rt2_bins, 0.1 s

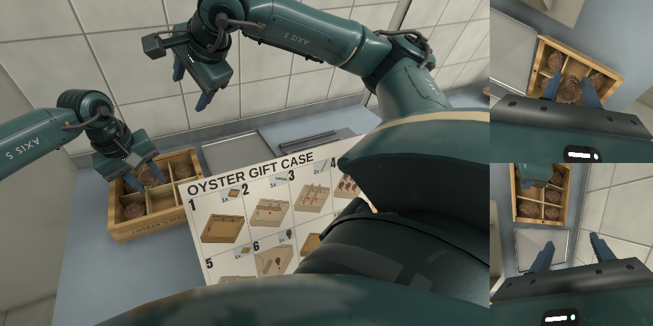R 490 -262 344, 56 5 -82, 82 6 57, 68. L 487 -118 168, -8 -19 -98, 16 97 -20, 38. Base. Head -42 46. Camera 89 -54 578, 52 -47 -72, -67 -74 0

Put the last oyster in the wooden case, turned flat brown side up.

0 128 128 128 128 128 128 97 129 128 117 135 114 119 190 128 128 128 128 128
